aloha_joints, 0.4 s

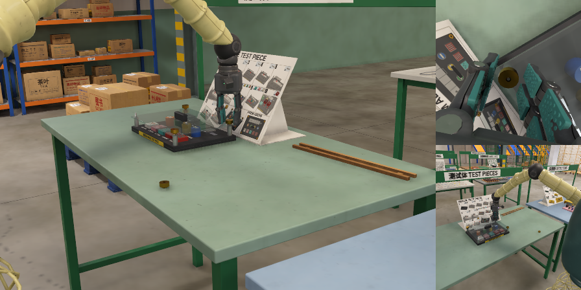R joints 120 -13 -7 72 16 -49 149, 913 -121 79, -1 0 -100, -47 88 0, 37. Torso joints 681. Base. Camera -302 -1289 466, 68 68 -27, 70 -71 -3
[2.090, -0.226, -0.121, 1.254, 0.284, -0.860, 2.596, 0.33, 0.681, 0.000, 0.000, 0.000]

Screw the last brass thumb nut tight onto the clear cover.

[2.214, -0.179, -0.058, 1.441, 0.213, -0.784, 2.414, 0.39, 0.681, 0.000, 0.000, 0.000]
